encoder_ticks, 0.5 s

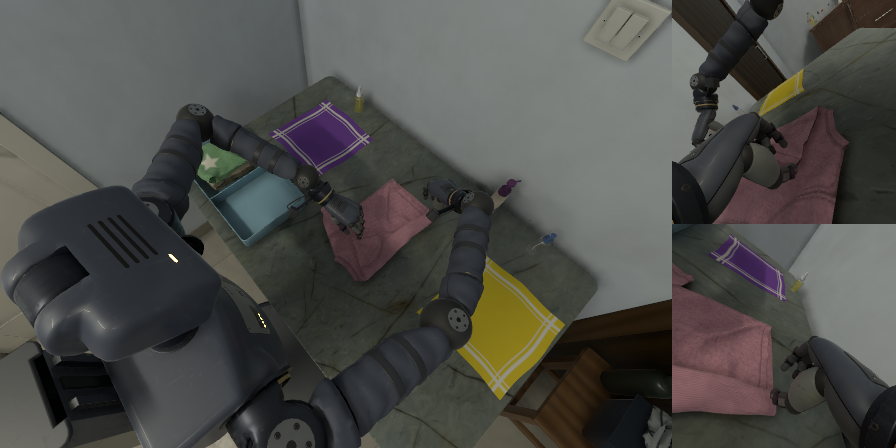R joints 76 11 -81 38 111 -53 -54, 707 -26 54, 5 10 -99, 38 92 11, 18, tips 15 24 124, 15 70 125, 7 43 74, -10 40 66, -22 39 59. L joints 78 52 -105 111 109 -16 -40, 460 58 44, 9 -33 -94, -25 90 -35, 15, tips 15 -26 124, 15 -69 125, 6 -43 74, -10 -40 66, -21 -39 59. Torso joints 603. Base. Camera 189 -203 876, 27 34 -90, 76 -65 -2
2917,2173,1121,2484,3309,1449,1432,18,15,24,124,15,70,125,7,43,74,-10,40,66,-22,39,59,2935,2635,850,3313,3284,1864,1592,15,15,-26,124,15,-69,125,6,-43,74,-10,-40,66,-21,-39,59,603,0,0,2048

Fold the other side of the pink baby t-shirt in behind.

2910,2185,1123,2516,3302,1482,1465,18,16,23,124,15,70,125,7,43,75,-10,40,65,-22,39,59,2947,2647,854,3320,3285,1848,1597,15,15,-26,124,15,-69,125,6,-44,74,-10,-41,65,-21,-39,59,603,0,0,2048
